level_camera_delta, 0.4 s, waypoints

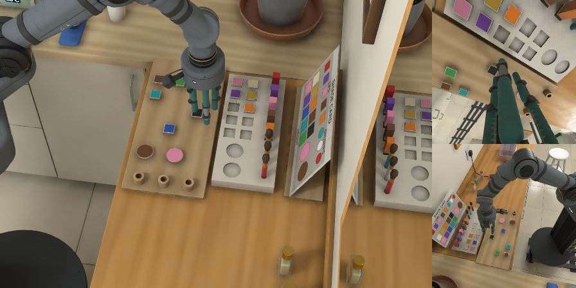R -11 1416 1102, 3 100 1, 92 -2 -40, 42. Base. Camera 1477, 1 82 58, 100 -1 0

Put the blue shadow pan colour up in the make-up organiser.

R415504475498499504500 B500500500
